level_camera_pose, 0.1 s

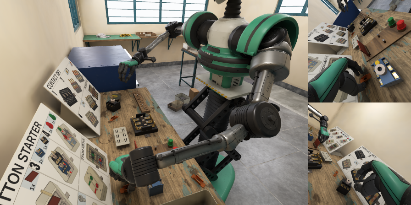R -161 353 859, -31 84 -45, -48 -54 -69, 15, tips 15 32 124, 24 62 126, 6 61 125, -10 40 66, -21 40 59. L -72 471 307, -14 99 -6, 43 0 -90, 26, tips 15 -26 124, 24 -67 125, 6 -67 125, -10 -40 66, -21 -39 59. Base. Camera 504, 1 50 86, 100 -2 0
R460588465469584455452446431015t500500500i500500500m500500500r500500500l500500500 L482618327486599494543500410026t500500500i500500500m500500500r500500500l500500500 B500500500

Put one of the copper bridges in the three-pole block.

Rl499500500 L482621327485599494543500409020t500495500i500503500m500504500r500501500
